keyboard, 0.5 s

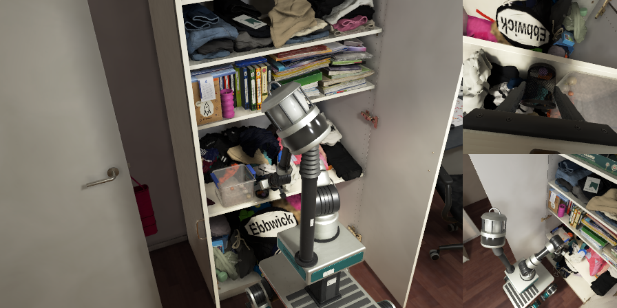R 72 1384 1812, -34 67 66, -90 -4 -43, 73. Camera 2110, -4 54 84, 100 7 0

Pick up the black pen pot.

> d24 r46 s21 k2 e2 j2 x3
